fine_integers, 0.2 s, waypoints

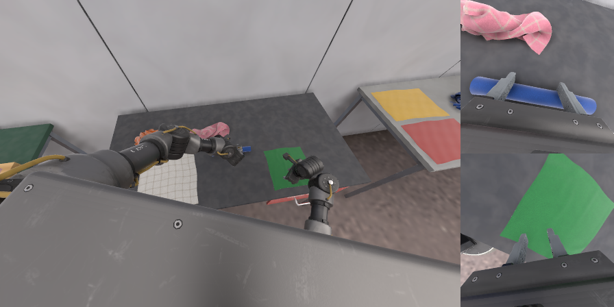R 479 -217 873, 24 10 -97, 90 -40 19, 40. L 603 119 838, 66 25 -70, 35 -94 0, 85. Base. Head 12 60. Camera 115 14 1623, 49 10 -87, 21 -98 0
47940,-21689,87320,25530,16922,4006,4024,60278,11887,83752,-27339,-4936,-11368,8533,0,0,0,2098,10479

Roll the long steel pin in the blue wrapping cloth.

47931,-21669,87347,25430,17125,3900,4024,60439,11959,84400,-27450,-4947,-11164,8533,-2,2,0,2102,10477
